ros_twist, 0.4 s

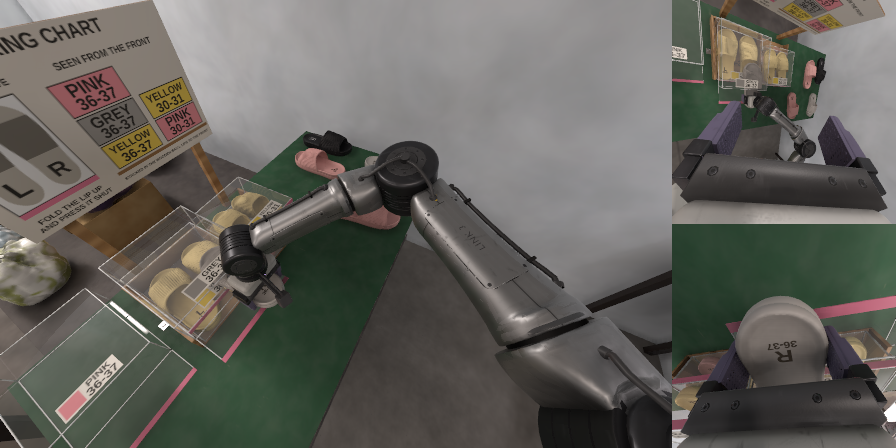R 519 -35 112, 3 1 -100, -42 91 0, 85. L 505 168 654, 55 -33 -76, 30 -77 56, 94. Base. Head -36 52. Camera 221 -44 662, 50 -36 -79, -59 -81 0

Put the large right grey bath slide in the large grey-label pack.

right_twist: {linear: {x: 0.004, y: 0.001, z: -0.001}, angular: {x: 0.00, y: 0.00, z: 0.00}}
right_gripper: {position: 0.094}
left_twist: {linear: {x: 0.000, y: 0.000, z: 0.000}, angular: {x: 0.00, y: 0.00, z: 0.00}}
left_gripper: {position: 0.094}
cmd_vel: {linear: {x: 0.000, y: 0.000}, angular: {z: 0.000}}
head: {pan: 0.00, tilt: 0.00}
